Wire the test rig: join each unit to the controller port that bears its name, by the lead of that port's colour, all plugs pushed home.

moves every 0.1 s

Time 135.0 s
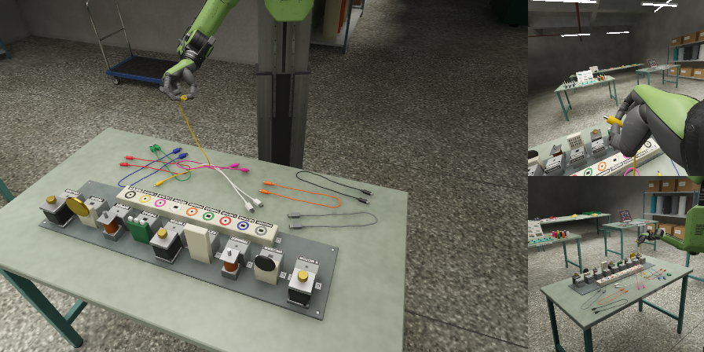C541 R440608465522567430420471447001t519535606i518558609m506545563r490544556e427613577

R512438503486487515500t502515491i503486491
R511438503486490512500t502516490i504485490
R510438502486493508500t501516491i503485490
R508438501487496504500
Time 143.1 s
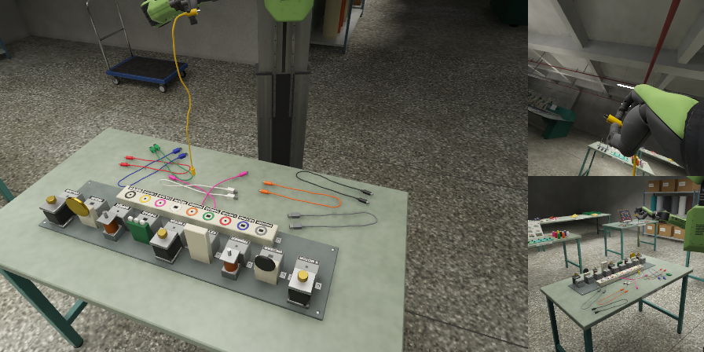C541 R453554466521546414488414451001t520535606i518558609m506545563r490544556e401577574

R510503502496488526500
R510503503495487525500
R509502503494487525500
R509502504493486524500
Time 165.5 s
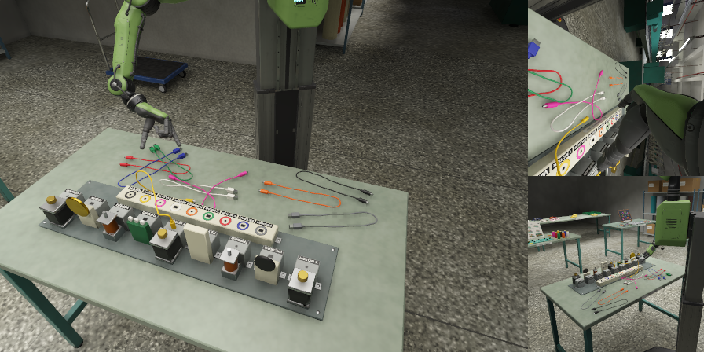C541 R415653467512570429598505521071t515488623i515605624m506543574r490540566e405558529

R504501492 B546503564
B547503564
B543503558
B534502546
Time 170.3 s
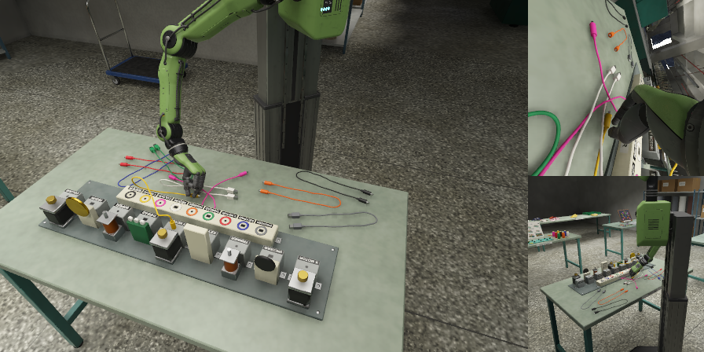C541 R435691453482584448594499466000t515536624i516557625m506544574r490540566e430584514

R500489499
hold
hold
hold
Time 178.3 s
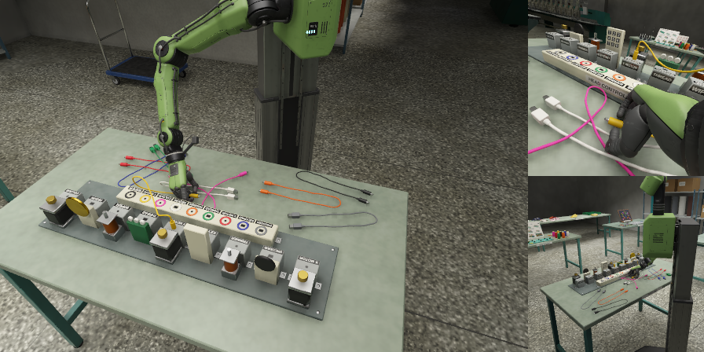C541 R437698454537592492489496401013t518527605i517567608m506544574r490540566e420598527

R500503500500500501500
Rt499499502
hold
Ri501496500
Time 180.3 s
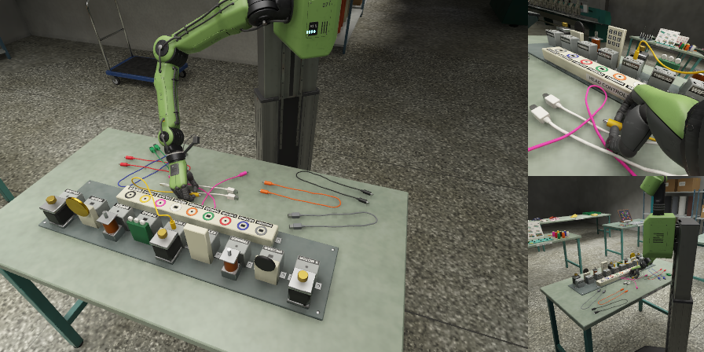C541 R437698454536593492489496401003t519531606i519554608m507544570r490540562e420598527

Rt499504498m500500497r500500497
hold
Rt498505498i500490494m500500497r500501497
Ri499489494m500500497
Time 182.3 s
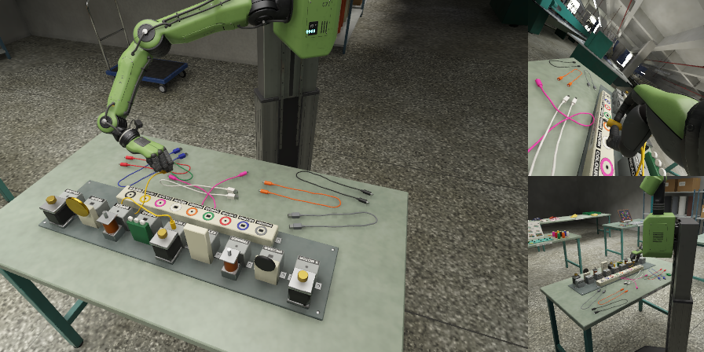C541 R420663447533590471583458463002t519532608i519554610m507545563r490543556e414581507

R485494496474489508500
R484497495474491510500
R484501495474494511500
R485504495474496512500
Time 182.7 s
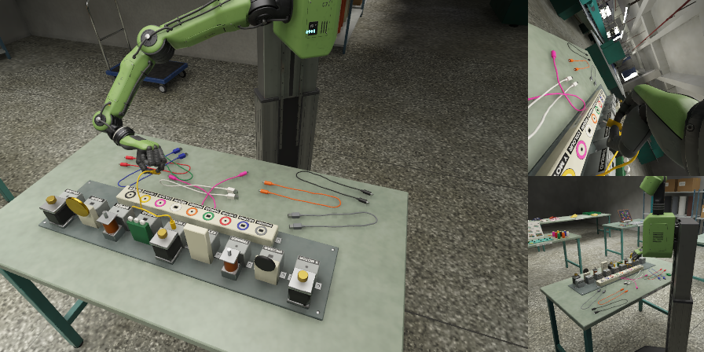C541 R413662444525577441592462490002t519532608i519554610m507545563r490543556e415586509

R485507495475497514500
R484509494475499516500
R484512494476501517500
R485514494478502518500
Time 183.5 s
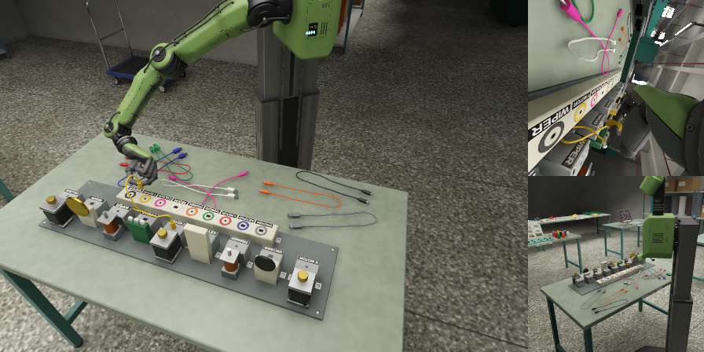C541 R401669438499539408600502500002t519532608i519554610m507545563r490543556e421600513

hold
hold
hold
R500514501499506501500
R499526501499510502500
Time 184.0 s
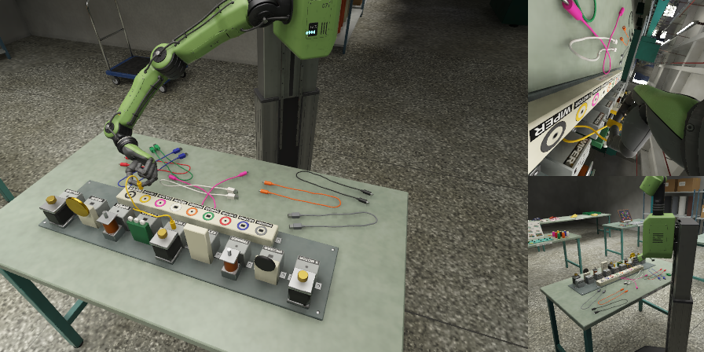C541 R401671438496538408600502496002t519532608i519554610m507545563r490543556e422602513

R500523501499509502500
R500514500500506501500
R500508500500504500500
R500504500
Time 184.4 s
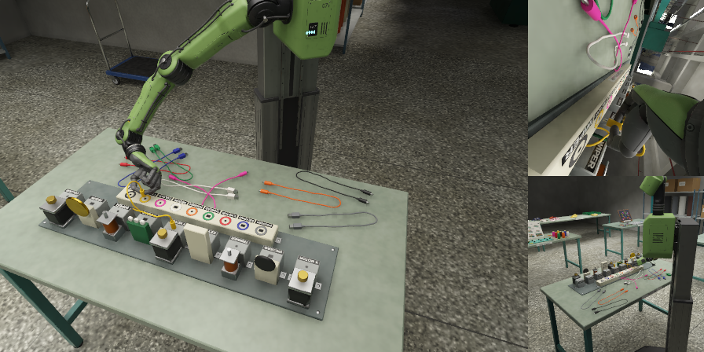C541 R401678439486537408599504487002t519532608i519554610m507545563r490543556e425607514

hold
hold
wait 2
R500500501500500501500
R500501501501500502500
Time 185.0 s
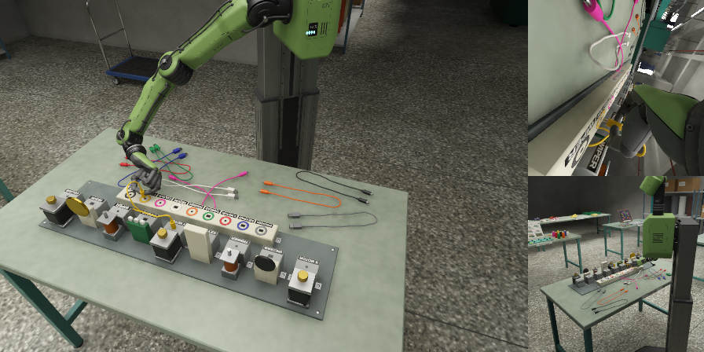C541 R401679439485537408599505486002t519532608i519554610m507545563r490543556e425607515

R500501501
R500501501500501501500
R500503500
R500505500500502500500
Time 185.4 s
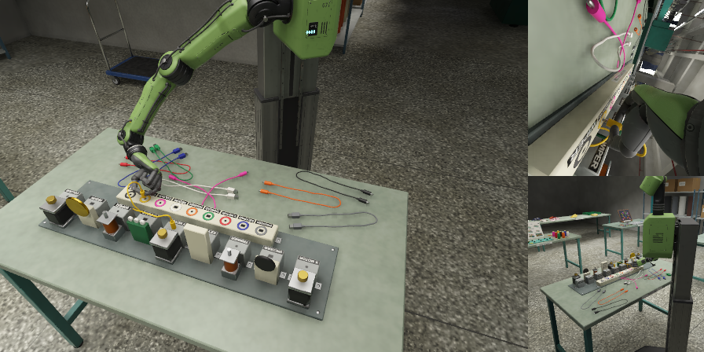C541 R401680439484538409599506485002t519532608i519554610m507545563r490543556e425607515

R500506501500502500500
R500505502500502500500
R499504502
hold
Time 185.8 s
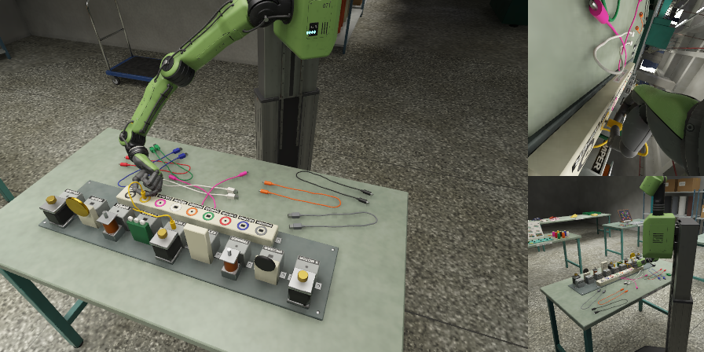C541 R401681439482537409598506483002t518533607i518554610m507545563r490543556e426609515

R499503501
hold
hold
hold
hold
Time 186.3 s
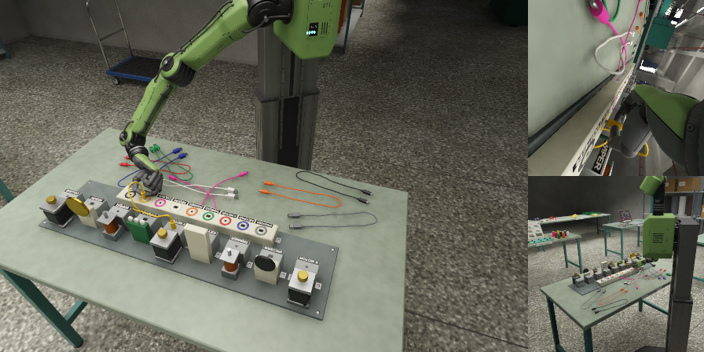C541 R401681439482537409598506483002t518533607i518554610m507545563r490543556e426609515

R498504502500502500500
R498507502500503500500t503520487i506476481
R498508503501504500500t503521486i506475480
R497510503i507475479m500501499
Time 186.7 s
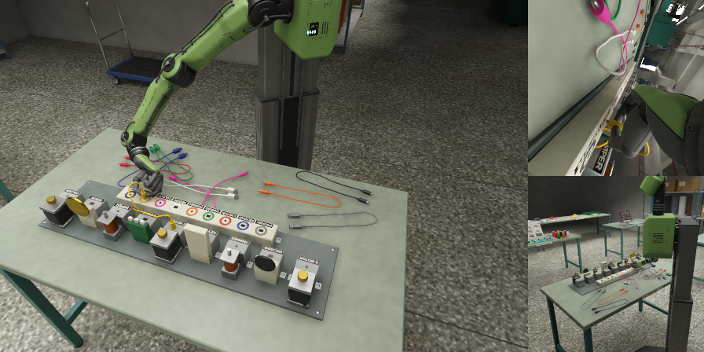C541 R401682439480537409598505481002t517533607i518555610m507545563r490543556e427610515

R497511503501503500500i506475479
R496511503501503500500
R497508503
hold
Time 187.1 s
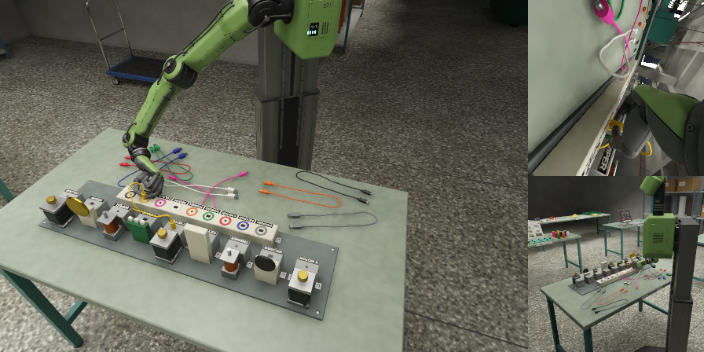C541 R400683439478537410598505479002t515534607i518555610m507546562r490543556e427611515

R497503502501500500500
R498500502501499500500
hold
hold
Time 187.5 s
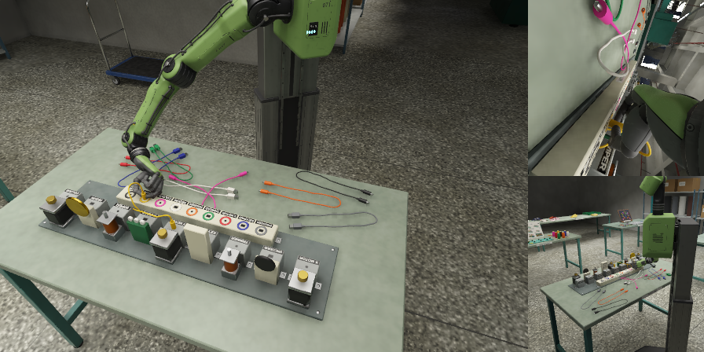C541 R400683439479538410598505480002t516533607i518555610m507546562r490543556e427610515

hold
R498501500t503516490i505479485
R497502498500501500500t501506497i502492496
R497502497500502500500t500499500i500501500
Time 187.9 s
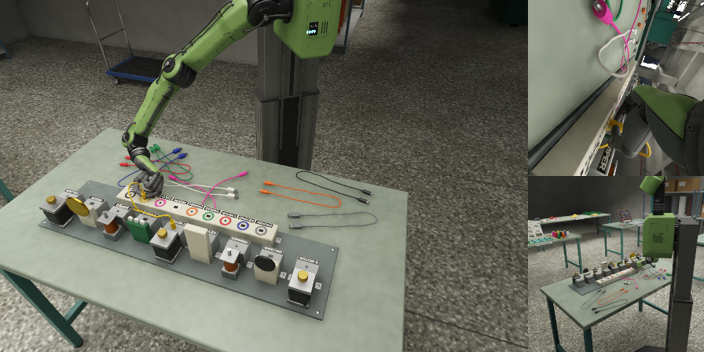C541 R400683439479538410598505479002t517533607i518555610m507546562r490543556e427610515

R496502496t500498500i500502500
R497501498501500501500t500496501i499503500
R499499502500498500500t500495500i500502499
R501495509500496500500t500492501i499510498m500499505r500498504
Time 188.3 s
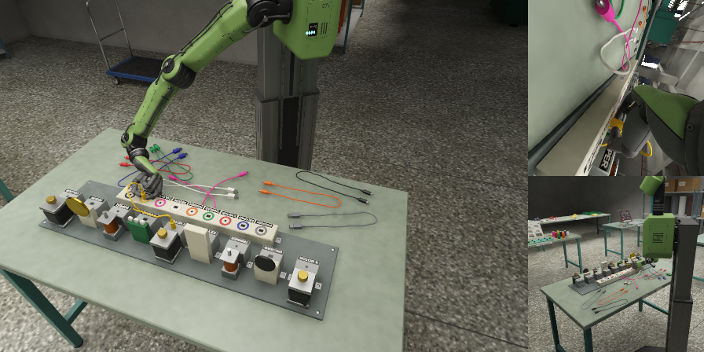C541 R399683439479538410598505479008t517530608i518560611m507546562r490543556e427610515

R503493514500494500500t501497499i499509496m500499506r500499505
R504491515500493500500t501501499i499507497r500499505
R504491515499493499500i500500499m500500506r500499506
R503494509500495499500m500500505
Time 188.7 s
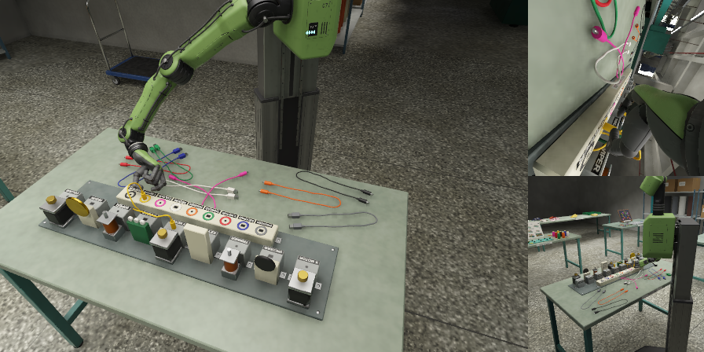C541 R401681445487538409599505488014t517527607i517568607m507544568r490542561e425608517

R501498503500498500500i500497501m500499505r500499504
hold
Ri500499500
hold
hold
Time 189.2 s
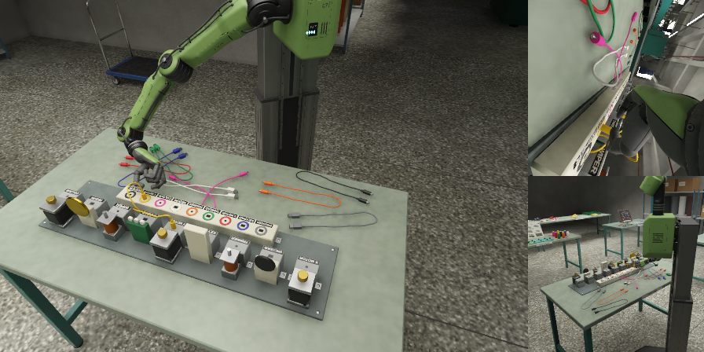C541 R401680446490538408599504491011t518529606i517565608m507543574r490540566e425607517

R500492508499497498500t500498500i500502500
R502483516499493495500
R507478521503490489500
R513478524508489484500
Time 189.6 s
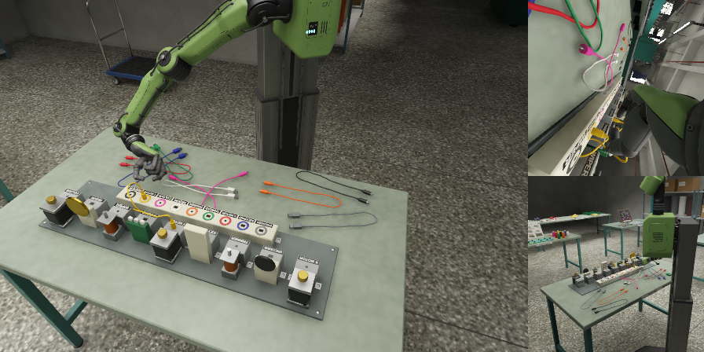C541 R403674452501539408600496499013t518527606i517567608m507543574r490540566e423604518

R517483520513491481500
R521490514517494480500
R522493510520495481500
R522494510521496482500
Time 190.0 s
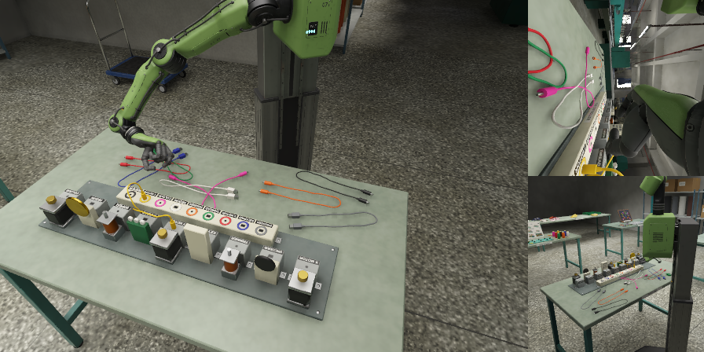C541 R412669459524557421594467505013t518527606i517567608m507543574r490540566e420598519

R522495509523498484500
R522496509524499485500
R522497508524499486500
R522498508524500487500
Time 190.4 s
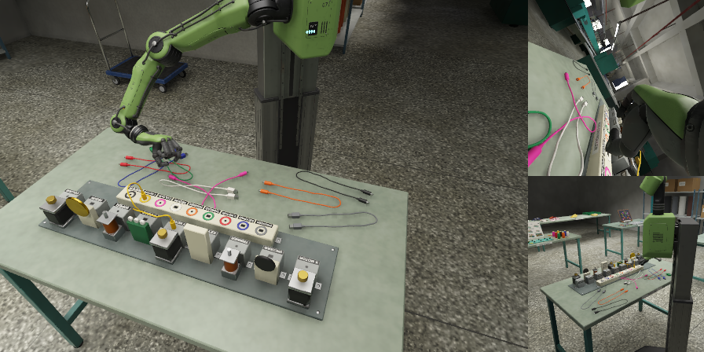C541 R422669464540573445584447491013t518527606i517567608m507543574r490540566e417593519

R522499507525501489500
R522499507526502490500
R522500507527503491500
R522501508527505492500
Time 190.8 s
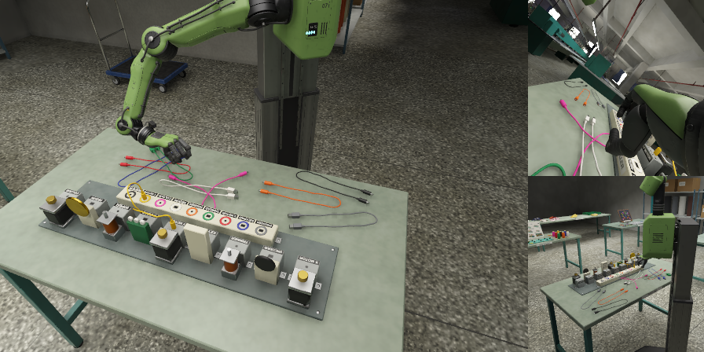C541 R432669468551582474575443467013t518527606i517567608m507543574r490540566e415588518

R522503508526506493500
R522505507526507495500
R521507508526509497500
R520510508526511498500
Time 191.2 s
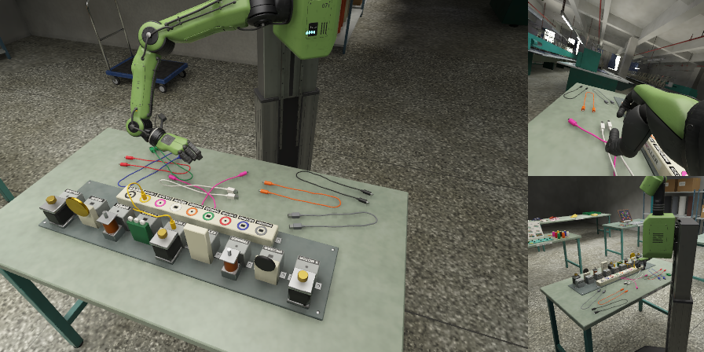C541 R441671473557582501565456438013t518527606i517567608m507543574r490540566e414584518

R519514508524513500500
R517517508523515502500
R515520509522517504500
R513522509519518505500
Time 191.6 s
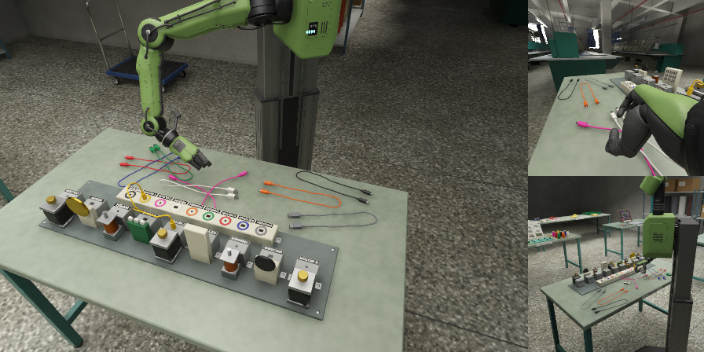C541 R449678477557580517549484414013t518527606i517567608m507543574r490540566e413582520

R510519508515516506500
R507515506511512505500
R503508504506507503500
R500503501
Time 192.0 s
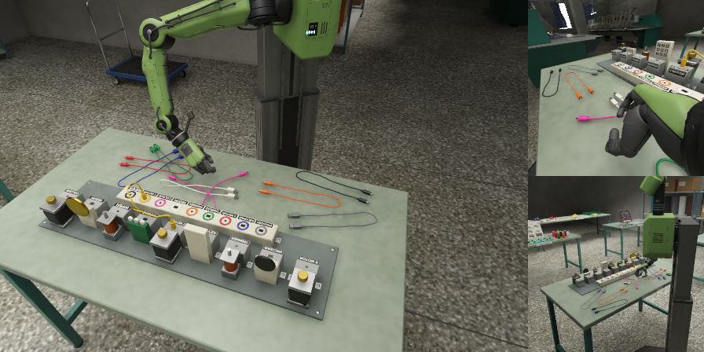C541 R452685480555581521532502405013t518527606i517567608m507543574r490540566e414582523

hold
hold
B499500501
B496500509
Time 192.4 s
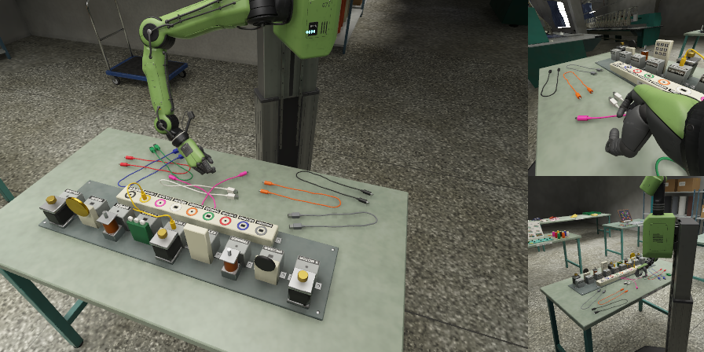C541 R452685480555581521532502405013t518527606i517567608m507543574r490540566e414582523

B488500523
R501500500 B480499539
B473499551
R501499501 B468499559
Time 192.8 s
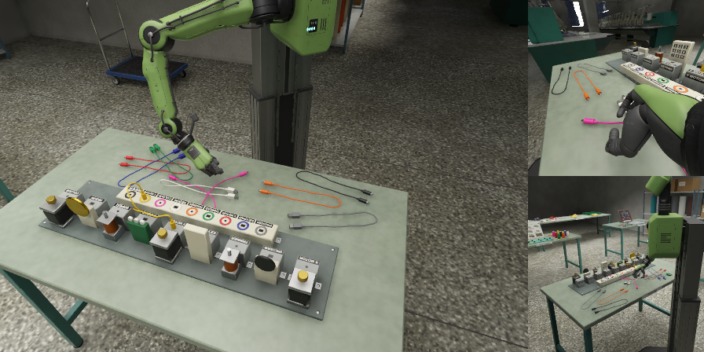C541 R458685478552581527543502410013t518527606i517567608m507543574r490540566e415582517

B465498564
B465498567
B467498564
B471499556
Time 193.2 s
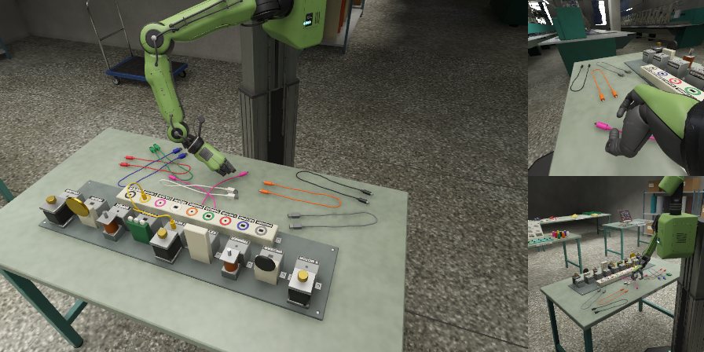C541 R468685480545581538562502421013t518527606i517567608m507543574r490540566e417582508

B477499545
B485500531
B493500515
R500501499
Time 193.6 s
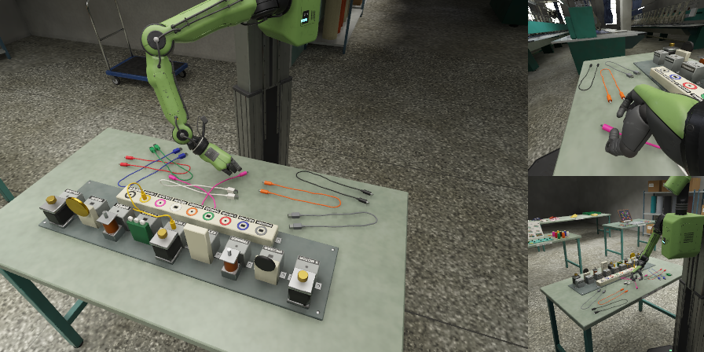C541 R471685481543581541567502426013t518527606i517567608m507543574r490540566e419582505

hold
hold
hold
hold
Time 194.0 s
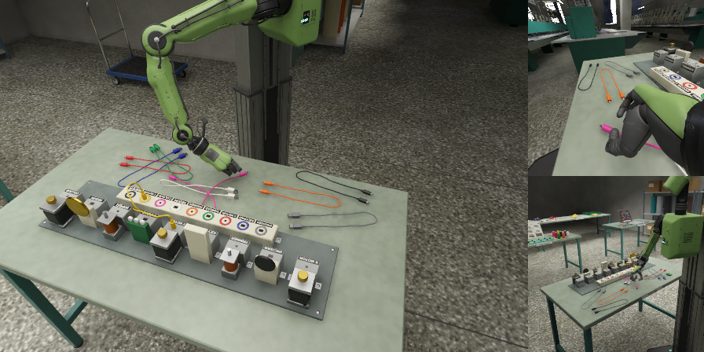C541 R471685480543581541567502426013t518527606i517567608m507543574r490540566e419582505

hold
R504506502499505499500 B500500500
R508512503497510498500
R510515505496512498500
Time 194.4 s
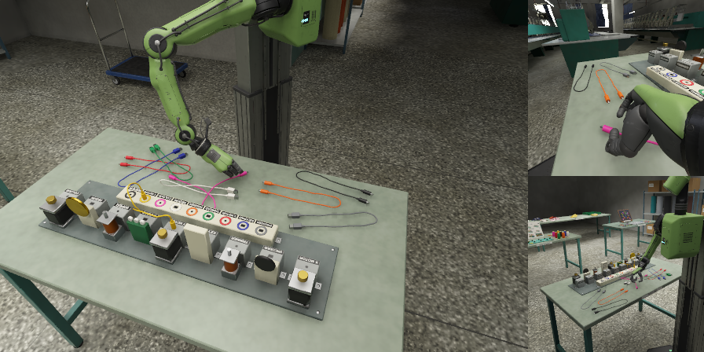C541 R474688481548581534560499420013t518527606i517567608m507543574r490540566e418586510

R511516505496511499500
R510516504495507504500
R508515503493503509500
R506513502493501511500
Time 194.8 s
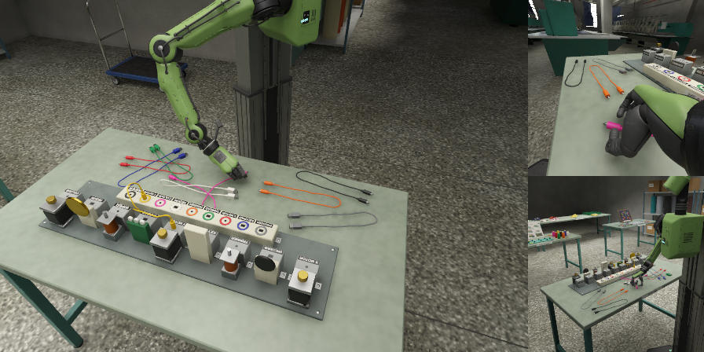C541 R478695482544587523552496415013t518527606i517567608m507543574r490540566e419594520

R503511501494500510500
R501508500496500507500
R500505500497500504500
hold
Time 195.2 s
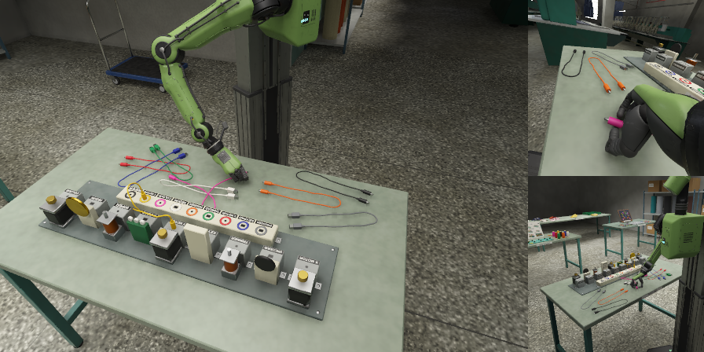C541 R478698482536592517553495415013t518527606i517567608m507543574r490540566e419596523

R500501500500500501500
Rt499500501
hold
Rt499504501i500495500
hold
